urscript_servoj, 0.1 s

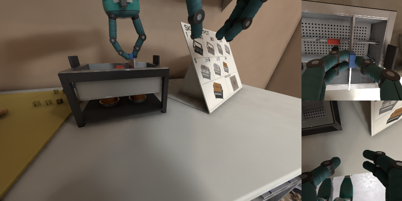R joints 114 75 -61 135 -77 94 -2, 375 -160 216, 20 0 -98, 0 -100 0, 40, tips 0 -29 145, 12 28 147, -12 28 147. L joints 119 39 -76 83 -83 85 -12, 543 -18 177, 11 -10 -99, 12 -99 11, 7, tips 0 13 145, 12 -12 147, -12 -12 147. Torso joints 416. Base. Camera 191 -17 179, 89 -17 -43, -19 -98 0
servoj([1.9908, 1.3132, -1.0706, 2.3639, -1.3412, 1.6364, -0.0399]) # right
rq_move(174) # right
set_thumb([0.000, -0.029, 0.145]) # right
set_index([0.012, 0.028, 0.147]) # right
set_middle([-0.012, 0.028, 0.147]) # right
servoj([2.0840, 0.6772, -1.3315, 1.4428, -1.4410, 1.4818, -0.2175]) # left
rq_move(240) # left
set_thumb([0.000, 0.013, 0.145]) # left
set_index([0.012, -0.012, 0.147]) # left
set_middle([-0.012, -0.012, 0.147]) # left
set_torso([0.416])
set_base([0.000, 0.000, 0.0000])

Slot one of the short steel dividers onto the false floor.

rq_move(175) # right
set_index([0.012, 0.028, 0.146]) # right
servoj([2.0750, 0.6762, -1.3360, 1.4484, -1.4491, 1.4725, -0.2133]) # left
rq_move(255) # left
set_thumb([0.000, 0.002, 0.141]) # left
set_index([0.012, 0.000, 0.143]) # left
set_middle([-0.012, -0.003, 0.143]) # left
set_base([0.000, 0.000, 0.0002])
